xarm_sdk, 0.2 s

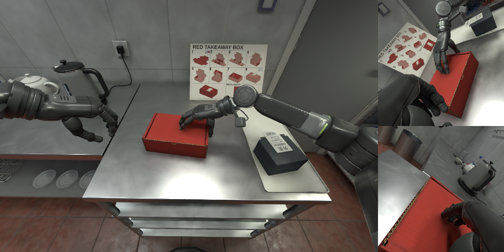R 544 -54 875, 5 26 -96, 18 95 26, 96, tips 15 -14 122, 22 105 124, 3 107 125, -13 107 122, -28 104 102. L 417 202 1003, 9 -12 -99, -57 81 -15, 16, tips 16 -32 123, 21 -62 124, 4 -64 125, -13 -65 121, -27 -67 109. Base. Head -3 36. Camera 154 -4 1281, 72 -4 -70, -5 -100 1
right.set_servo_cartesian([543.6, -54.2, 875.5, 164.7, 0.0, 169.1])
right.set_gripper_position(850)
right.move_thumb(14.7, -13.7, 122.2)
right.move_index(21.6, 105.1, 124.0)
right.move_middle(3.4, 107.3, 124.7)
right.move_ring(-12.7, 106.5, 121.9)
right.move_little(-27.6, 104.5, 102.1)
left.set_servo_cartesian([416.6, 202.2, 1003.2, -171.5, 0.2, -144.9])
left.set_gripper_position(144)
left.move_thumb(15.6, -31.6, 123.3)
left.move_index(20.8, -61.6, 124.2)
left.move_middle(3.9, -64.3, 124.7)
left.move_ring(-12.7, -65.2, 121.3)
left.move_little(-27.2, -66.8, 109.1)
base.move(0.0, 0.0, 0.0)
head.move(-2.9, 35.6)

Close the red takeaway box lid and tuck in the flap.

right.set_servo_cartesian([545.6, -22.6, 873.4, 165.0, -0.1, 169.1])
right.move_thumb(15.6, -11.6, 123.2)
right.move_index(21.5, 105.3, 124.0)
right.move_middle(3.7, 106.3, 125.1)
right.move_ring(-12.6, 106.7, 121.9)
right.move_little(-27.6, 104.6, 102.1)
left.set_servo_cartesian([416.5, 202.5, 1002.8, -171.7, 0.0, -145.2])
left.set_gripper_position(103)
left.move_thumb(15.5, -37.0, 122.0)
left.move_index(20.8, -59.0, 124.0)
left.move_middle(3.9, -63.6, 124.7)
left.move_ring(-12.7, -65.1, 121.3)
left.move_little(-27.3, -67.0, 109.1)
